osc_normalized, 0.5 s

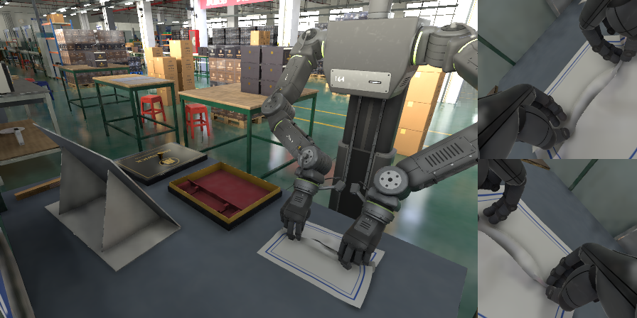R 550 72 11, 1 0 -100, 99 13 1, 0, tips 13 31 103, 19 42 104, 5 46 103, -9 36 47, -18 35 43. L 540 207 12, 1 0 -100, -99 14 -1, 9, tips 13 -30 104, 20 -52 105, 5 -52 105, -8 -34 56, -17 -33 50. Base. Camera 1050 341 478, -66 -63 -41, -69 72 0

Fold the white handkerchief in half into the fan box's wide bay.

[-0.004, 0.003, 0.001, 0.000, 0.000, 0.000, 1.00, -0.001, -0.017, 0.009, 0.006, 0.002, 0.012, 0.000, 0.001, 0.006, 0.001, -0.007, 0.014, 0.000, 0.000, 0.000, 0.000, 0.000, 0.000, 0.000, 0.000, 0.000, 0.53, 0.000, 0.010, -0.004, 0.000, 0.000, 0.000, 0.000, 0.000, 0.000, 0.000, 0.000, 0.000, 0.000, 0.000, 0.000, 0.000, 0.000, 0.000]
